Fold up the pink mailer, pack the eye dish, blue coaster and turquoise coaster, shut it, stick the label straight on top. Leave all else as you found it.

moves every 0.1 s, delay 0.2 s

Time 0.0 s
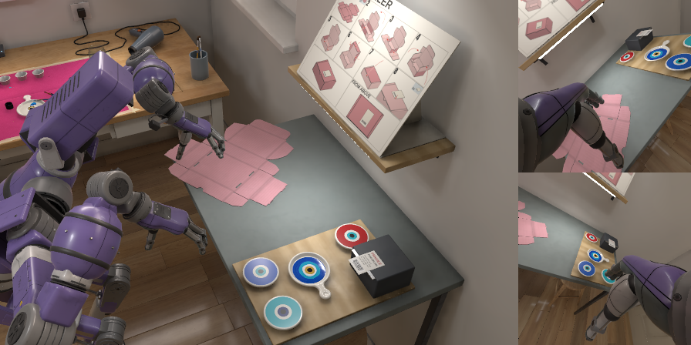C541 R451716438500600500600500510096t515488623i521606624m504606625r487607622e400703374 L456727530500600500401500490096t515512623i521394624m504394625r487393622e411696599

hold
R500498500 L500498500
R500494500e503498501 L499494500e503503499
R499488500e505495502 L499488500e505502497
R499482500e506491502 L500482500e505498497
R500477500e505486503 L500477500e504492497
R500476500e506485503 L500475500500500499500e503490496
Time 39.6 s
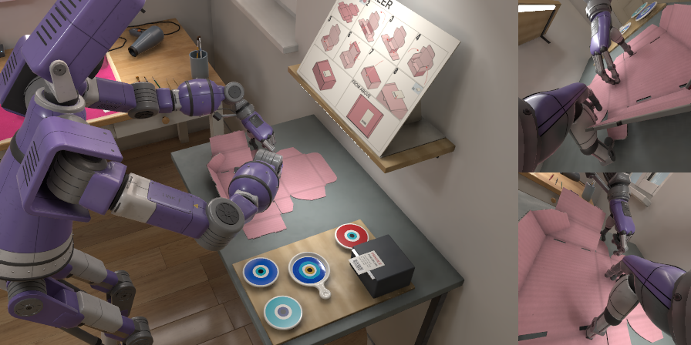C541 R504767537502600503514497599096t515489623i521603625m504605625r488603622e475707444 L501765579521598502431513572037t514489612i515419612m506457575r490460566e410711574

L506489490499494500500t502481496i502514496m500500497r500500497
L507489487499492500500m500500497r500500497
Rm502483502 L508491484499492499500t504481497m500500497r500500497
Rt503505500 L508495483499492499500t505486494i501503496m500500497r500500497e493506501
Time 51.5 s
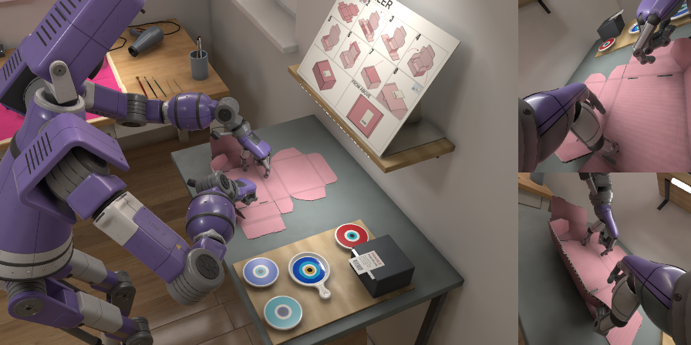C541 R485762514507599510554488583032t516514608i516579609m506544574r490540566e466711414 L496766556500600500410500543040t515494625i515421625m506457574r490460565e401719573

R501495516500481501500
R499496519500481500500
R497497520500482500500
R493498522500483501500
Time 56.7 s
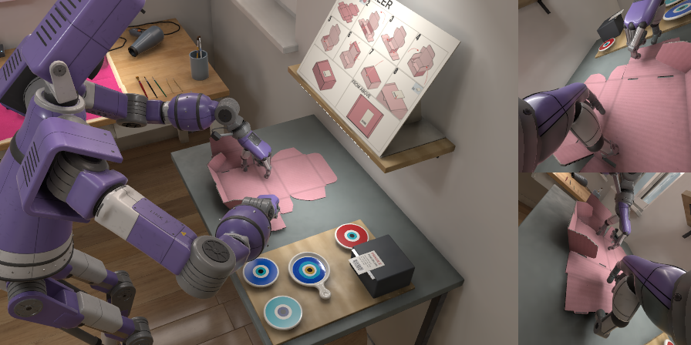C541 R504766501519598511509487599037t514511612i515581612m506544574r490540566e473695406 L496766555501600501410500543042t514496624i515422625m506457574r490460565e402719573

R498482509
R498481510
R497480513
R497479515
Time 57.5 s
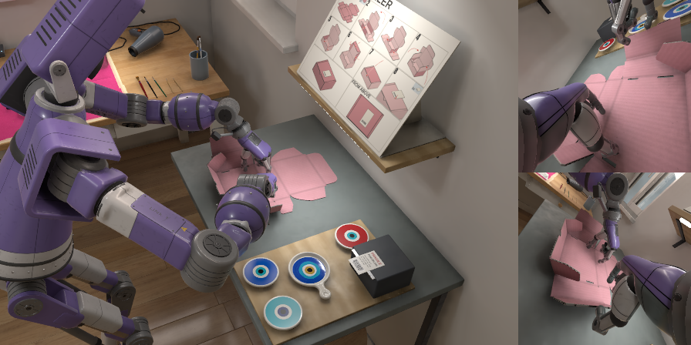C541 R501750509517598512513486598033t517515609i515581612m506544574r490540566e475692409 L496766555501600501410500543042t514496624i515422625m506457574r490460565e402719573

R495486530503514508500t500502500
R494491531505514507500t499500500i500497496
R493496529508514503500t499501500i500498500r500500499
R493500528511514500500t499504500i500495500m500500498r500500498
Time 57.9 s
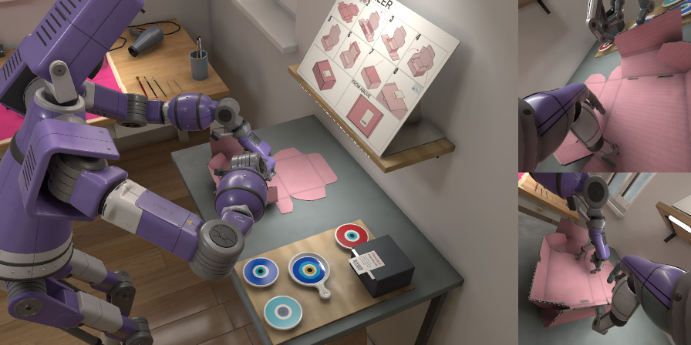C541 R499744520509599514532484594032t516515610i516580610m506544574r490540566e477695417 L496766555501600501410501543042t514496624i515422625m506457574r490460565e402719572

R493503526512514497500t500510499i501491500m500500497r500500497
R493505524513514495500t500507499i501493499m500500497r500500497
R493508521512513493500i500497499m500500497r500500497
R493510519510512493500t502506496i501495496m500500497
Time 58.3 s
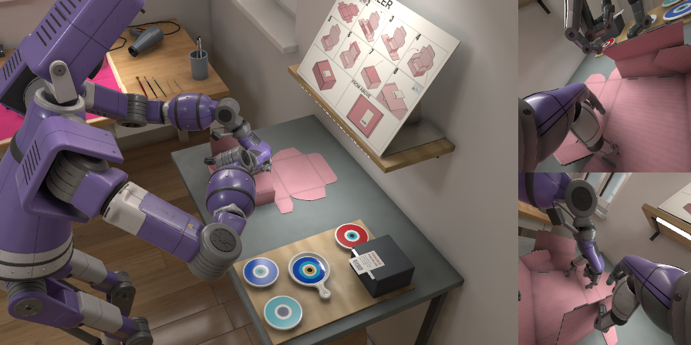C541 R496744531515595527548469582021t515521609i516572610m506544572r490540563e473706423 L496766555501600501410500543042t514496624i515422625m506457574r490460565e402719572

R499505506502504498500t502503496i501497496m500500499r500500499
R505499491494494503500t501498498i500502498m500500503r500500503e513480493
R510495480491487505500t499491501i499509501m500500505r500500504
R511496474491485504500t500495502i499505502r500500504
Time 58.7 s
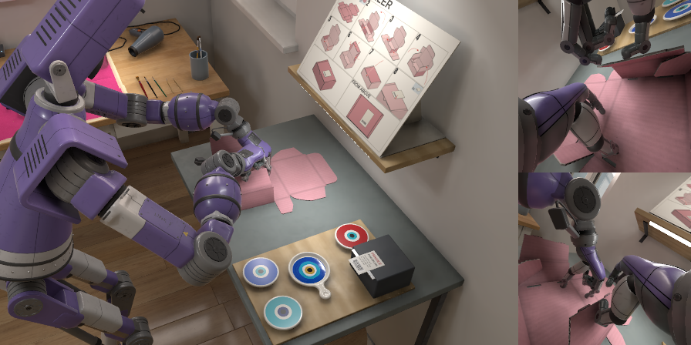C541 R495745534520593530552464578016t516525605i517569606m506544570r490540562e471711425 L496766555501600500410500543042t514496624i515421625m506457574r490460565e402719573

R511498470494483502500t499491503i499507502
R511501467497483498500t500494501i500503500
R511506466498484495500t499490504i499506504
R513510466497484492500t500495503
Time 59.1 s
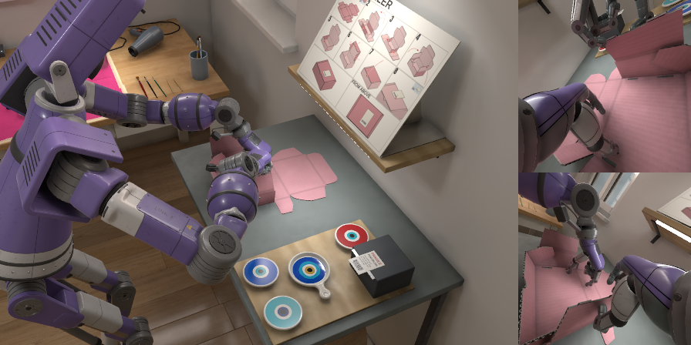C541 R498744522513596525534472590031t515515608i516578608m506544574r490540566e475697414 L496766555501600500410500543042t514496624i515422625m506457574r490460565e402719573

R520516468493486492500t500499502
R529519472491488494500
R541515488492492497500t500502500
R549509507495495499500
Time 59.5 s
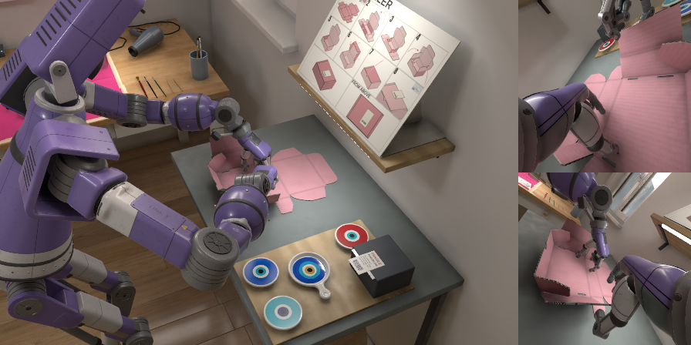C541 R505750508518596520512477597036t515511611i515582612m506544574r490540566e476688407 L496766555501600501410500543042t514496624i515421625m506457574r490460565e402719573

R548506521497497501500t500501500
R542509523497498502500
R523517520e506510534
R505525518498500500500
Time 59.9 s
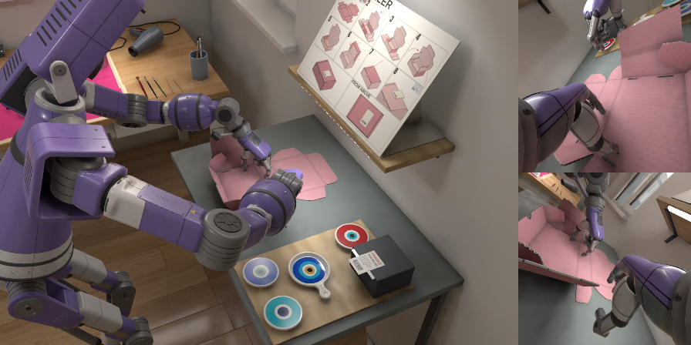C541 R524753513517597516507483598035t515512611i515581612m506544574r490540566e481689421 L496766555501600501410500543042t514496624i515421625m506457574r490460565e402719573

R495529516498501500500
R492529515497501500500
R496522509
R498516504
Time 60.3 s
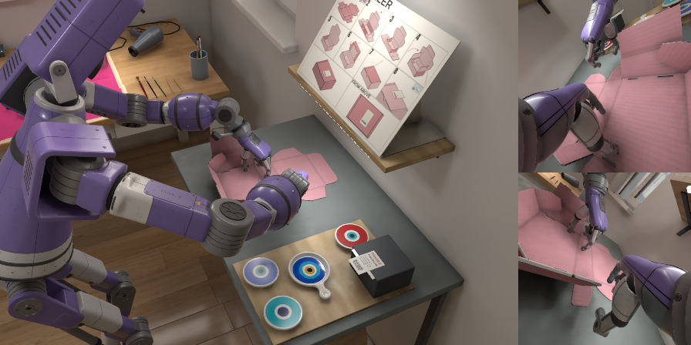C541 R524763520516598513508486599035t515512611i515581612m506544574r490540566e481693431 L496766555501600501410500543042t514496624i515421625m506457574r490460565e402719573

R501513501
R501512502
R500508504
R499504507
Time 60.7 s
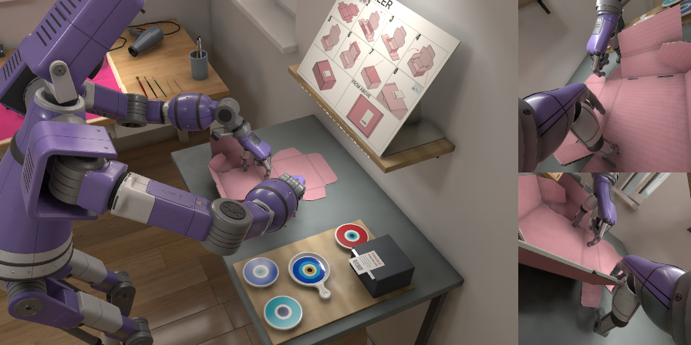C541 R523768521516598512508486599035t515512611i515581612m506544574r490540566e480696433 L496766555501600501410501543042t514496624i515421625m506457574r490460565e402719573

R499501508
R498501509
hold
R499502506
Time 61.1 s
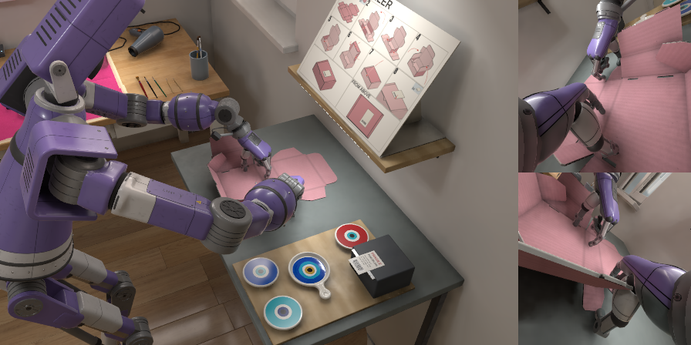C541 R522769523517598512508487599037t514511611i515581612m506544574r490540566e480697435 L496766555501600501410500543042t514496624i515422625m506457574r490460565e402719572

Rt501503499
Rt502504499
hold
Rt502505499
R499502505
R498498506t502506499
R498494508502500500500
R498491508t503506498
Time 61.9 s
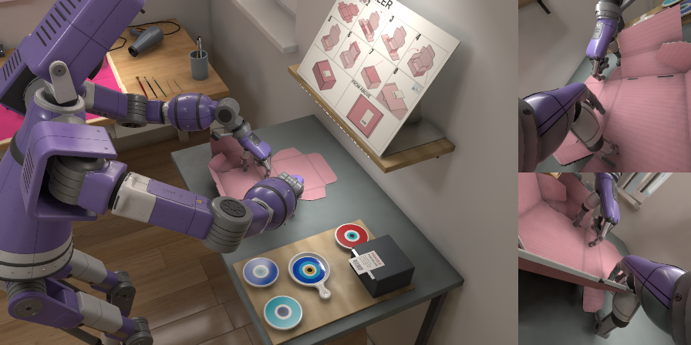C541 R522769523517598511508487599037t514510612i515581612m506544574r490540566e481696435 L496766555501600501410501543042t514496624i515422625m506457574r490460565e402719572

R497490509t504507497
R497489510501500501500t504508497e504491502
R496487511
R496486514t506508496
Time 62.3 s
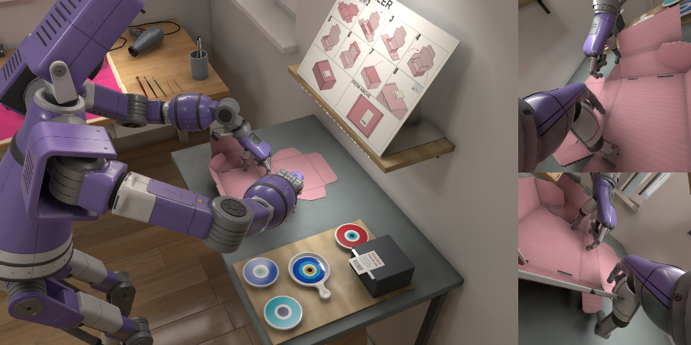C541 R522765524517598512508486599038t513510612i515581612m506544574r490540566e482694434 L496766555501600501410501543043t514497624i514421625m506457574r490460565e402719573

R495487516t506508496
R494490518
R492494520t505506498
R493499519
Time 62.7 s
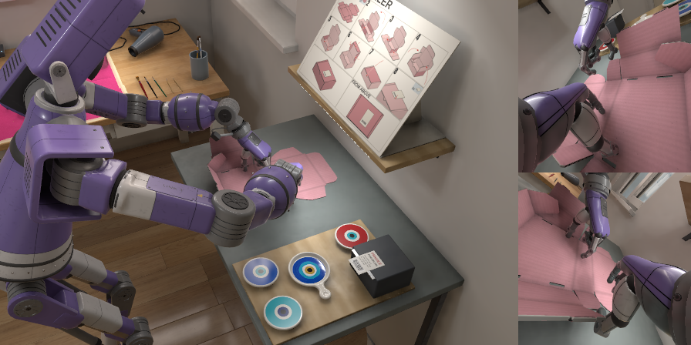C541 R521758528517598513508486599032t515515608i515581612m506544574r490540566e483690435 L496766555501600501410501543043t513496624i514421625m506457574r490460565e402719573

R493501518t504502500i500498498
R494506517502501500500t504501500
R493510518504501499500t502500499i501498496
R493512517508502498500t499499500i500499500e497510506
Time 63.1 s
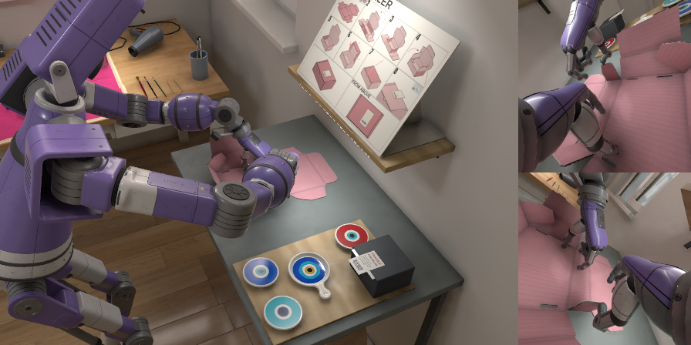C541 R518756535517598514508485598026t518520606i515580610m506544574r490540566e484689440 L496766555501600501410501543043t514496624i515420625m506457574r490460565e402719573

R492512516513501498500t498501501i500496500m500500498r500500498e495514501
R492508517518500498500t499506500i501493500m500500497r500500497
R495507513517500499500t499503500i500497500m500500497r500500497
R500506503507498502500i500499499m500500497r500500497e496510498
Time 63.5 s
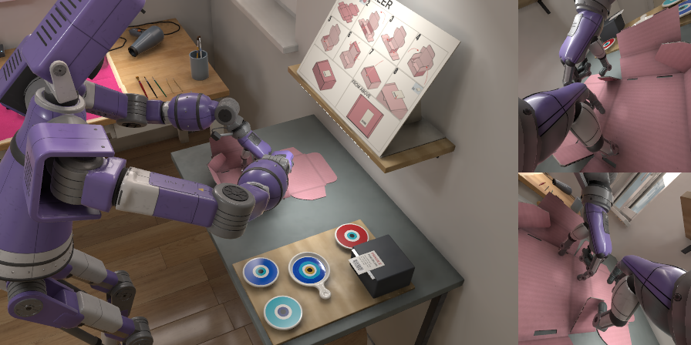C541 R514759542520594529508469595023t516522606i516576609m506544573r490540564e482695441 L496766555501600501410501543043t514496624i515420625m506457574r490460565e402719573

R503503493496495505500t501504499i501497497r500501498e499503499
R504500488490492507500t501505499i501495496m500500498r500501498
R504501487488491508500t501506499i501495498m500500498
R504503488488491508500t500505499i500496499r500500499
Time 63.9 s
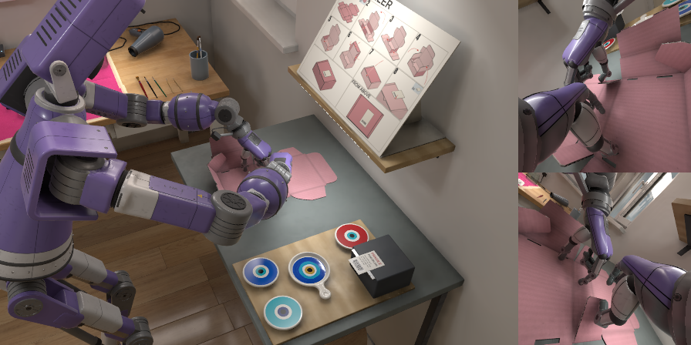C541 R514760541513594530505469595016t517527605i517571606m506544570r490541561e481697440 L496766555501600501410501543043t514496624i515420625m506457574r490460565e402719573

R505504487488491507500t500502500i500498500r500500499
R504505487488492507500t500500501i500500501
R505505488488492506500t501500501i500499501m500500501r500500501
R503504491491493501500t501502500i500498500r500500501
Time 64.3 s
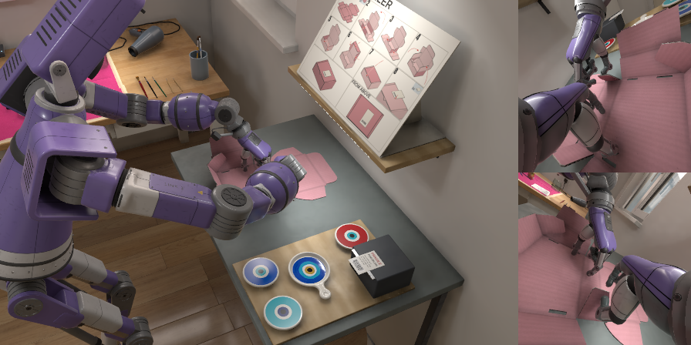C541 R515761535500599515495485599010t517531605i517568606m506544568r490541560e481696445 L496766555501600501410501543043t514496624i515420625m506457574r490460565e402719573

R501502495495496495500t501504499i501496499m500501500
R501500497498497491500t501505499i501496499m500500499r500500499
R501500497499497490500t500505499i500496499
R501500497499497490500t500505499i500496499m500500499
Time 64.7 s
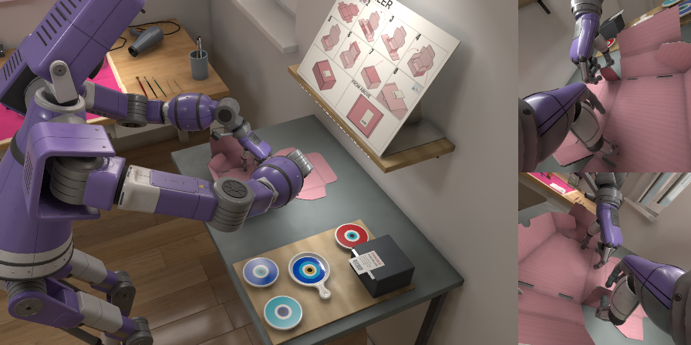C541 R515762532503600507487493599006t518533605i518565606m506544568r490541561e482693446 L496766555501600501410501543043t514496624i515420625m506457574r490460565e402719573

R500501498499498491500t500504498i500496499r500500499
R501501499500499494500t501505498i501496499
R501501500500499497500t501505498i501496499
Rt501505499i501495499m500500499
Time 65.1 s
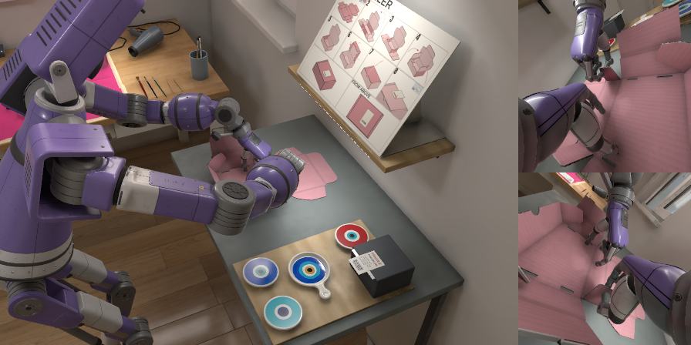C541 R516761530516599506484496599000t518539603i518560605m506544567r490541560e483692442 L496766555501600500410501543043t514496624i515420625m506457574r490460565e402719573

Rt500504499r500501499
Rt500505498i500495499m500500498
Rt500507497i501493498
Rt500508497i501492497r500500499
Rt501509496i502491496
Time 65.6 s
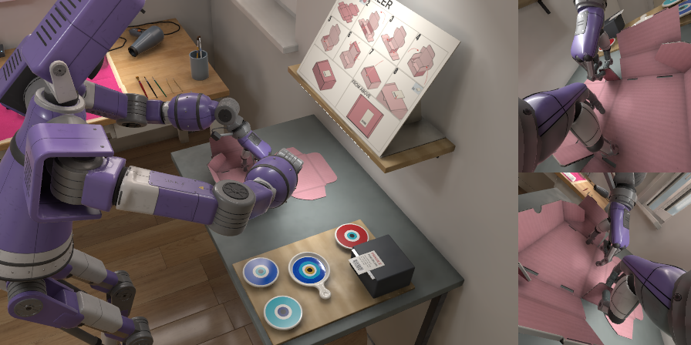C541 R515761530517598506483496598000t518541604i519558606m506544565r490542559e483691442 L496766555501600501410501543043t514496624i515420625m506457574r490460565e402719573

Rt501511495i502490495
Rt501511494i502489494m500500499
Rt501512493i501488493r500500499
Ri502487493
Rt502513492i501487492m500501499r500501499 L497514499
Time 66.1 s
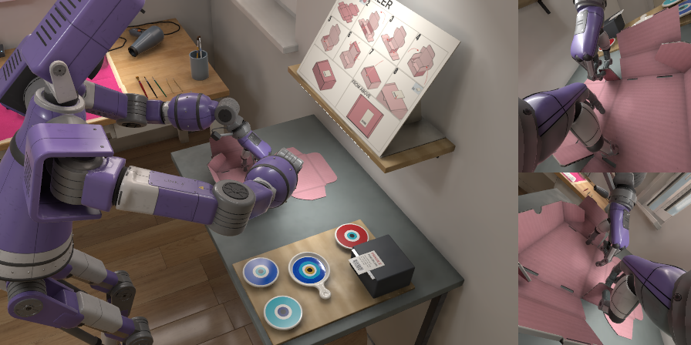C541 R515761530516598506483496598000t518542604i519558607m506544565r490542558e483691442 L496766555501600501410501543043t514496624i515420625m506457574r490460565e402719573

L495505502500502501500
Rt503514492i501486491r500501499 L493495505499504501500
L490491503499510501500t501500500i501495500r500500501
L488491498500515500500t500501500i500498500
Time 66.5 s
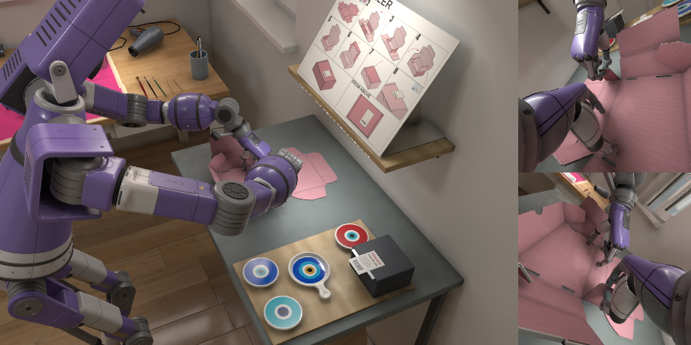C541 R515761530516598506483496598000t516543604i518557607m506545564r490543557e483691442 L495766555500600501410500544043t514494625i514415625m506457574r490460565e401719574

L485497492500518500500t500502500i500497500m500500501
L485500491500519500500
L485500492499519500500t500502500i500498500
L485500491499519500500t500502500i500498500
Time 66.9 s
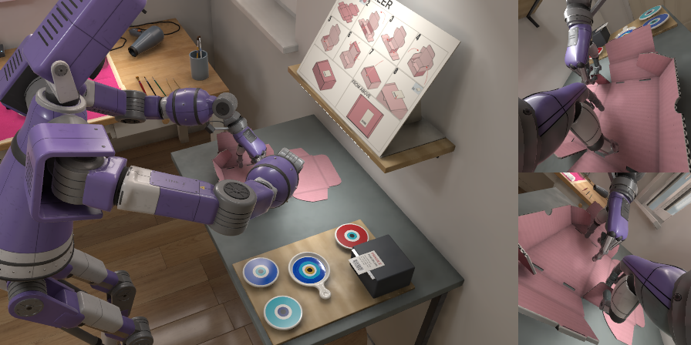C541 R516761531517598506483496599000t517543604i519557607m506545564r490543556e483691442 L490763554500600501421500562046t515495625i515411625m506457574r490460566e399718576

L486500491500519501500
L486501491500519501500t500502500e502495504
Re501497501 L487506493500516500500
L489512495500513500500
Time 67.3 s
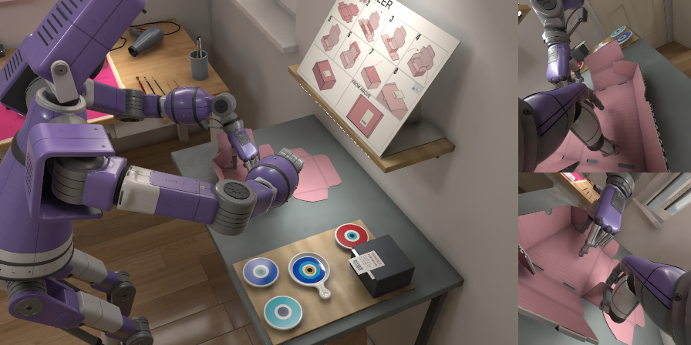C541 R516761531517598506483496599000t517543604i519557607m506545564r490543556e483691442 L484763551500600500441500581049t515497625i515409625m506457574r490460566e399717577

L493515496500508501500
L498515498
Rt505513493i503485490m500500499 L499513500
L499513501500500501500
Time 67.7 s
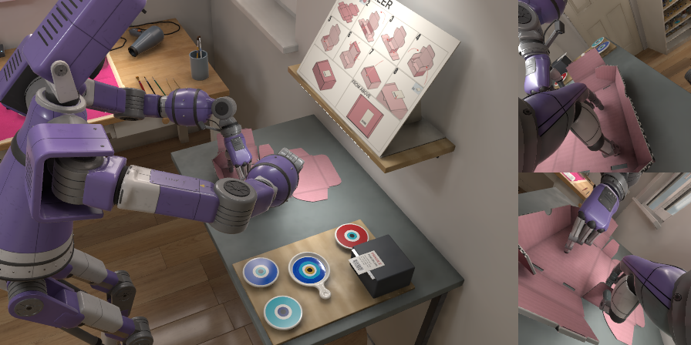C541 R516761531517598506483496599000t517543604i519557607m506545564r490543556e483690442 L480766548501600500454500589051t515499625i515410625m506457574r490460566e399717577

Lt500498500i501498500
L498513501
Lt499497499i501497500
R495501499498503500500
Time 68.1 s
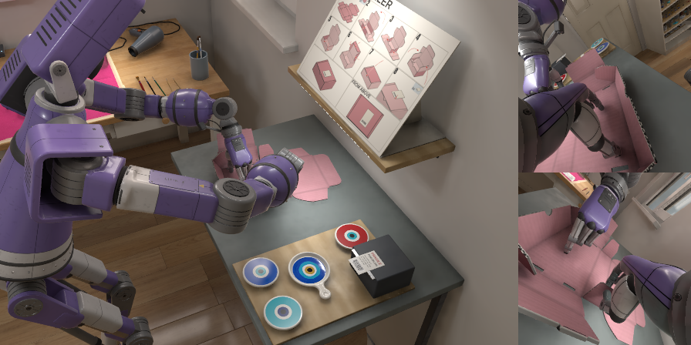C541 R516761531517598507483496599000t517543604i519557607m506545563r490543556e483690443 L481766548501600500455500589051t516500624i515410625m506457574r490460566e400717577

R490499497496506499500 Lt498496500i500497500
R486499497497505499500
R483500497
R482502498500501500500 Lt498496501
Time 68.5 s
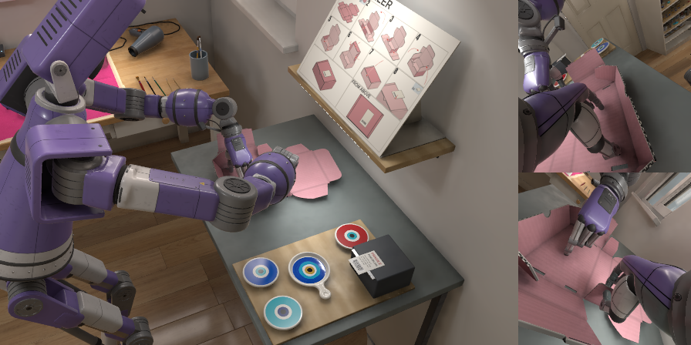C541 R513760530518598503489499599000t516543605i519557607m506545563r490543556e484687441 L480766549501600500455501589051t516499624i515409625m506457574r490460566e400717577

R482504498501501500500 Li500497501
R482507499502501500500
R482509500503502499500 Li500496500
R482512500504505499500 Li500494499
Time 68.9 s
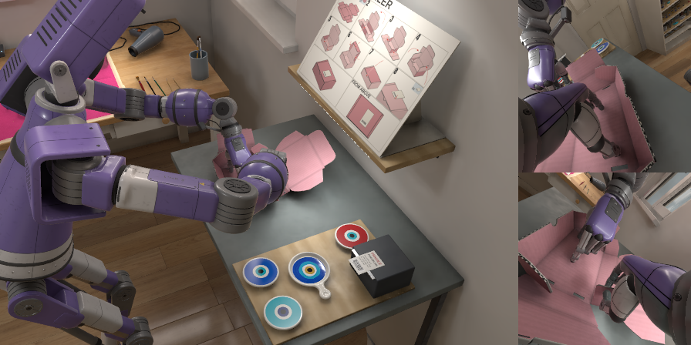C541 R507759529520598504491498600000t517543604i518557607m506545563r490543556e484685437 L480766549501600499455501589051t515499624i515410626m506457574r490460566e400717577

R483514501506508499500 Lt499493501i500501500m500500499
R485516502507511498500 Lt500489500i501506500m500500497r500500497
R486517503507514498500 Lt500487500i501508500
R489516502506513498500 L499513500t500488500m500500497r500500497
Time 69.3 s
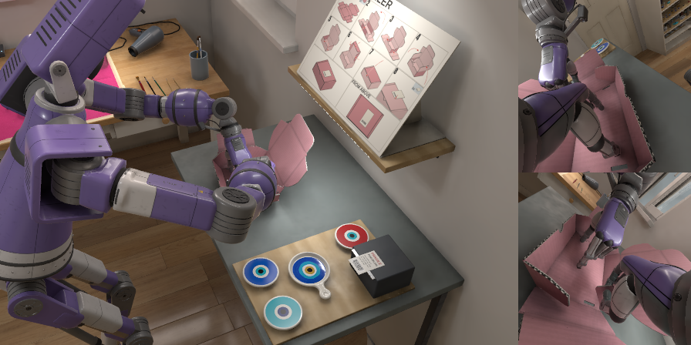C541 R502763529523597509502490600000t517543603i518558608m506545563r490543556e482691433 L480766548501600500455501589051t515499624i515410626m506456573r490460565e400717577

R492516501505510498500 Lt500490501i501507501m500500497r500500497
R496514500503506499500 Lt500492501i501505501m500500497
Lt500494501i501503501m500500497r500500497
Lt500496500i501502500r500499499
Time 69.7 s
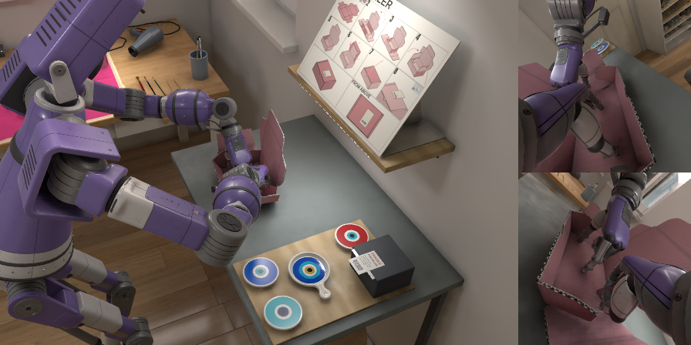C541 R498766530529595512516483597000t517542605i518557608m506546561r490543556e477703429 L480766548501600500455501589050t515499624i514410626m506456569r490459561e400717577

Li501501500r500499500
Lm500500501r500500502
R501511500500500502500 Lt500497500m500500502
R501513500 Lt500497501m500500503r500500502
R501514499 Li501500500r500500502
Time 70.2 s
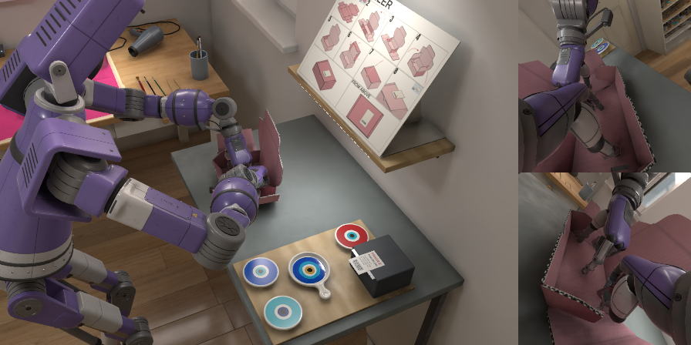C541 R498766530529595512516482597000t517542605i518557608m506546561r490543556e477703429 L480766548501600500455501589051t515499624i515410625m506456568r490459561e400717577

R502514498t503514491i503486490 Lm500500502
Lt500498500m500500502r500501502
hold
hold
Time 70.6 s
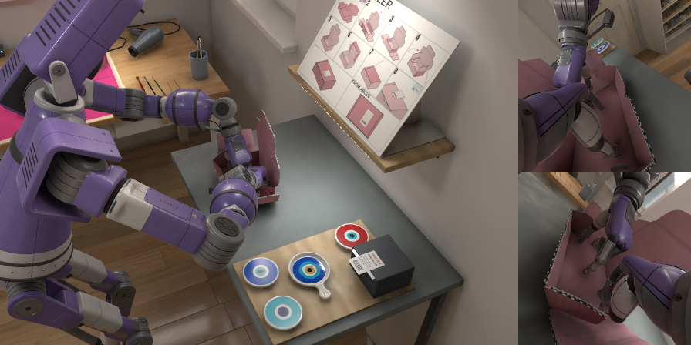C541 R498767531530595513516482597000t517542605i519557608m506546560r490543556e476704429 L480766548501600500454500589051t515499624i515410625m506457571r490459563e400717577

Lm500500501r500500501
L499511501
R503514498 L499495502
R503515498 L498474504500499501500
R503515497 L498455512498497499500
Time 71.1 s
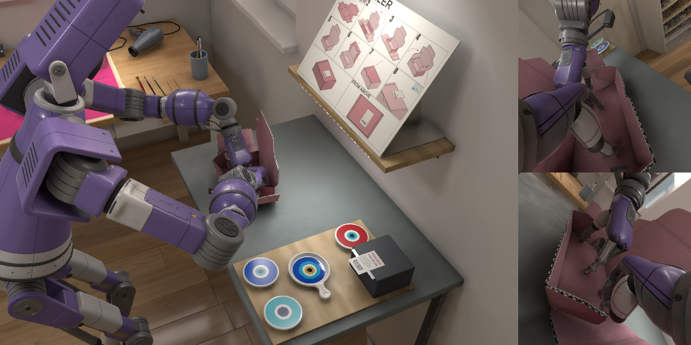C541 R498767531530595513516481597000t516542605i519557608m506546560r490543556e476704429 L480766548500600500455500589050t515498624i515409625m506457573r490460565e399717577

R503515496 L496451520497495499500t500499500m500500501r500500501
L493455528496492498500
R503516496 L490461532496489498500t500499500i499501500m500500501
R503516496 L486475535496486498500
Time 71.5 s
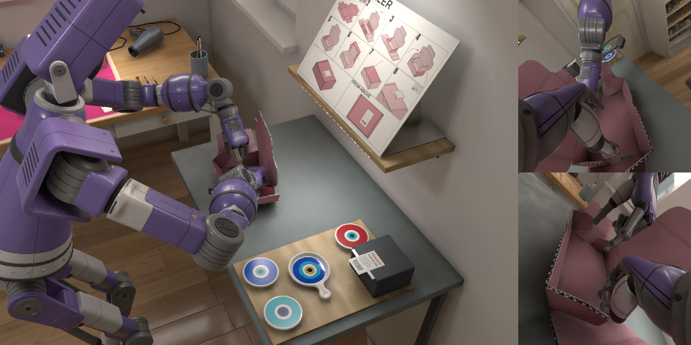C541 R498767531530594513516481597000t516542605i519557608m506546560r490543556e476705430 L478747555503600497449504586049t515497624i516410625m506457574r490460566e396711584

L485487536496484497500
L485496536496482497500
L485499535496482497500
L485500534496482497500
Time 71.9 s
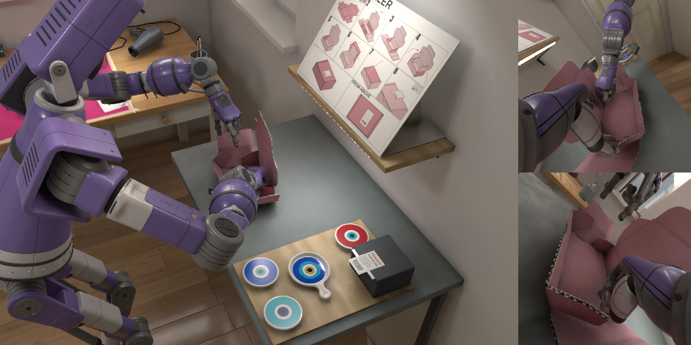C541 R498767531530594513516481597000t516542605i519557608m506546560r490543556e476705429 L471739569508599493432511572048t515496624i515411625m506457574r490460566e382709591

L485501533496482497500
L485504531497482496500
L487506528497482496500e464494504
L487508527498482495500
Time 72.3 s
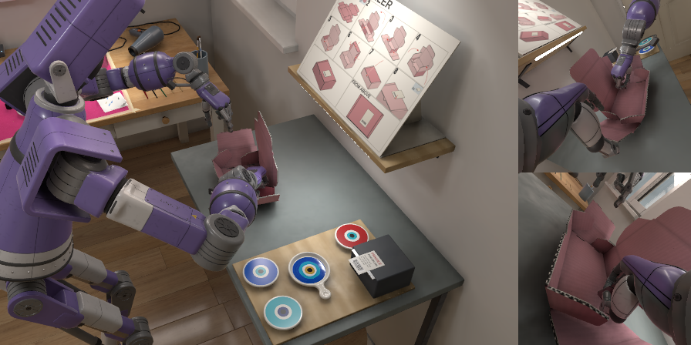C541 R498767531530594513516481597000t516542605i519557608m506546560r490543556e476705429 L465739582515598491416518552048t515496624i515411625m506457574r490460566e367708593

L488510525498482495500
L491518518498483494500
L494526510498484494500
L498535501498486494500
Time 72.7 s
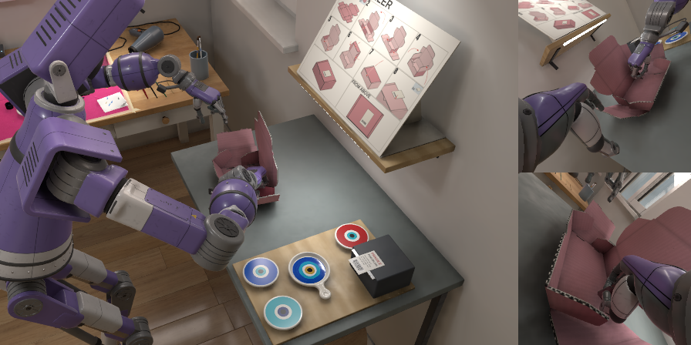C541 R498767531530594513516481597000t516542605i519557608m506546560r490543556e476705429 L460743592525596493408526529048t515496624i515411625m506457574r490460566e354707593

L502539493498489494500
L503531492499494496500
L503515496
hold
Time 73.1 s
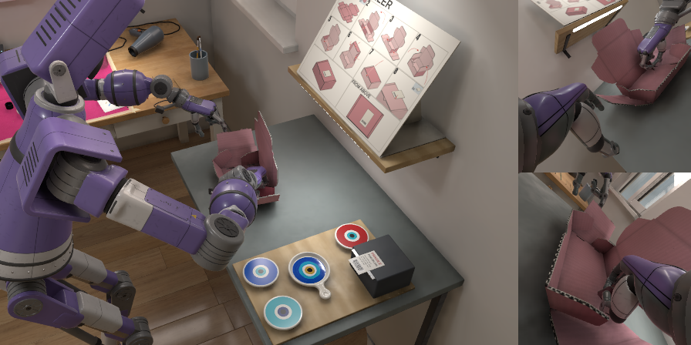C541 R498767531530594513516481597000t516542605i519557608m506546560r490543556e476705429 L459756591534594495407534514048t515496624i515411625m506457574r490460566e349713588

hold
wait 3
L503500501
hold
hold
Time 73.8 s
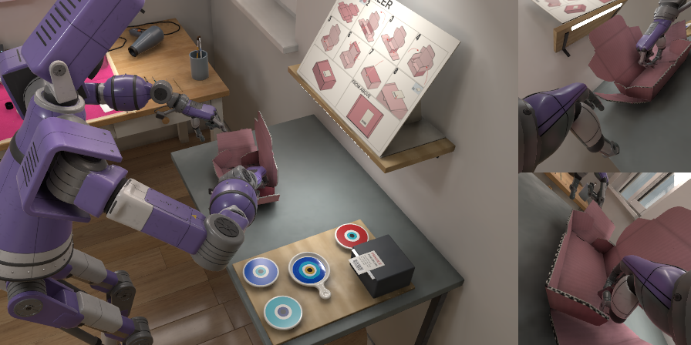C541 R498767531530594513516481597000t516542605i519557608m506546560r490543556e476705429 L460757591534594495407534514048t515496624i515411625m506457574r490460566e349714588

hold
L503505487500492499500t500501500i500498500
L505508473500485497500t500502500e492531470
R503516496 L506506467500481495500
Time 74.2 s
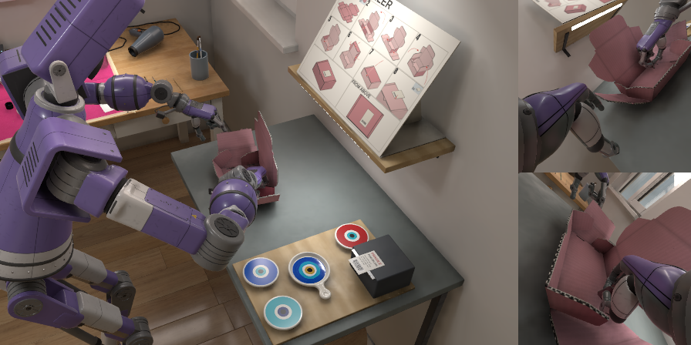C541 R498767531530594513516481597000t516542605i519557608m506546560r490543556e476705430 L460757589534594497407534510048t515496624i515411625m506457574r490460566e349715587

L507503471500480495500i501499500
L508500476501481494500i501499500
L508499478501481494500
L508498478502481494500
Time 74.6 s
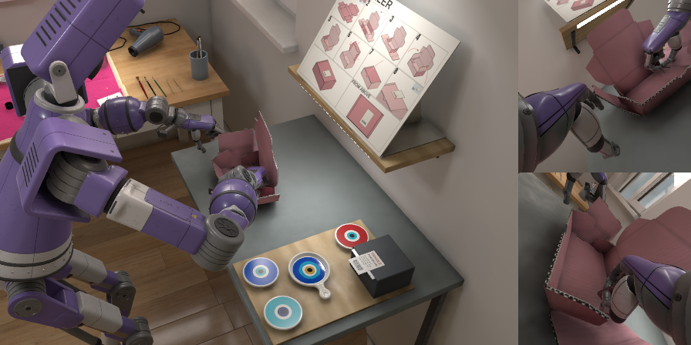C541 R498767531530594513516481597000t516542605i519557608m506546560r490543556e476705430 L462758578541591506410542486051t515498624i515409625m506457574r490460566e348733565

L508498478502481494500t500501500i500498500
L508499477502481494500e516517427
L509499477502483496500e516509436
L511497480502486498500e518504452
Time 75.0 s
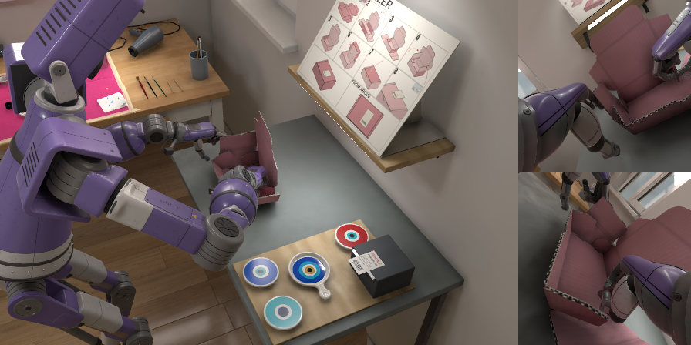C541 R498767531530594513516481597000t516542605i519557608m506546560r490543556e476705430 L465757569546587519421550464052t515499624i515407625m506457574r490460566e353743536

L513495484501489500500t500498500i500503500e519502469
L515495490499494503500t500494501i500505501e519502496
L517494495498500505500t500489501i500510501m500500498r500500498e518502518
L517495498497506505500t501488501i501509501m500500497r500500497e514500538
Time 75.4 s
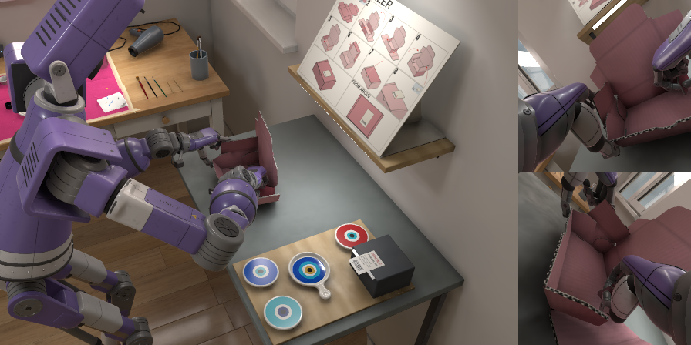C541 R498767531530594513516481597000t516542605i519557608m506546560r490543556e476705430 L469755563543586527428551453050t514498624i515409625m506457574r490460566e360745524

L515497499497510504500i501507500m500500497e509497545
L510499499498508503500t502495500i501503500m500500497r500500497e505497532
Lm500500497r500500497e503498514
Li502500500m500500497
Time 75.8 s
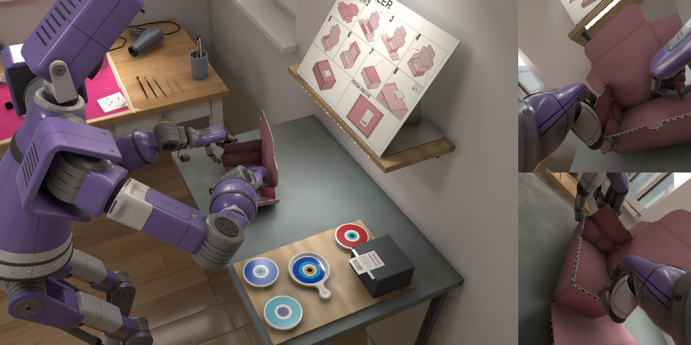C541 R498767531530594513516481597000t516542605i519557608m506546559r490543556e476704429 L473753563540589521421545458039t514491625i514416626m506457570r490460563e364744538

Lt502498500m500500497r500499498
L504501497t502499500i502499500m500500499r500499500
L504501497500503500500m500500501
L506501497499509501500t501501500i502498500m500500503r500500502
